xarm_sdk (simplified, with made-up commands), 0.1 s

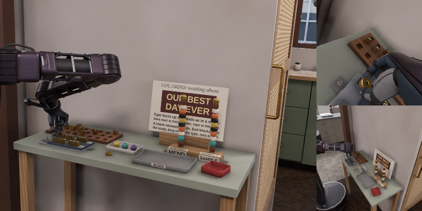R 392 -15 33, -2 0 -100, 95 32 -2, 17, tips 12 25 104, 20 55 105, 5 55 104, -8 34 54, -18 33 49. Base. Camera -601 -1058 462, 84 49 -21, 51 -86 5
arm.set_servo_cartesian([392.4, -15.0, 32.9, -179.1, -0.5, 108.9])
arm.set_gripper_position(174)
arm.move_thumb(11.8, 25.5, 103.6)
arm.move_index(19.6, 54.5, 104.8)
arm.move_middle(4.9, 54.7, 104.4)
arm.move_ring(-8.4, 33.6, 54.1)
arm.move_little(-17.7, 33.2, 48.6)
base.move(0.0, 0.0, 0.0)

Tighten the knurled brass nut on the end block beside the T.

arm.set_servo_cartesian([392.8, -10.5, 35.4, -179.3, -0.3, 87.2])
arm.set_gripper_position(1)
arm.move_thumb(16.8, 56.5, 88.6)
arm.move_index(17.6, 37.5, 98.8)
arm.move_middle(3.9, 38.7, 97.4)
arm.move_ring(-8.4, 33.6, 52.2)
arm.move_little(-17.7, 33.2, 46.6)
base.move(0.0, 0.1, 0.0)
